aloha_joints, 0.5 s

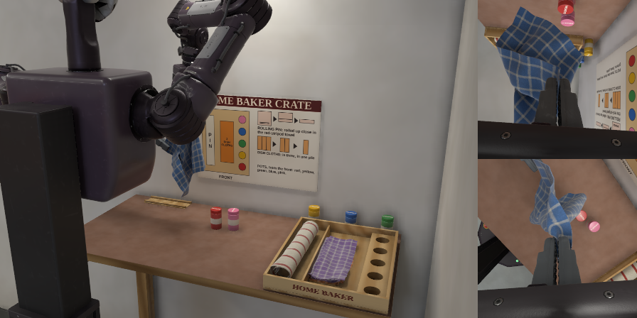R joints 141 19 -114 96 -68 44 112, 477 -24 436, 10 15 -98, 85 -53 1, 3. L joints 100 60 -109 104 -30 36 64, 510 95 277, 5 -82 -56, 100 6 0, 2. Torso joints 832. Base. Camera -761 -744 672, 88 39 -28, 41 -91 0
[1.741, 1.055, -1.908, 1.818, -0.529, 0.623, 1.112, 0.02, 2.470, 0.337, -1.983, 1.680, -1.185, 0.760, 1.950, 0.02, 0.832, 0.000, 0.000, 0.000]

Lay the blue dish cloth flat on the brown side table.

[1.951, 1.059, -1.938, 1.869, -0.871, 0.579, 1.079, 0.03, 2.455, 0.303, -2.001, 1.685, -1.170, 0.780, 1.832, 0.03, 0.832, 0.000, 0.000, 0.000]
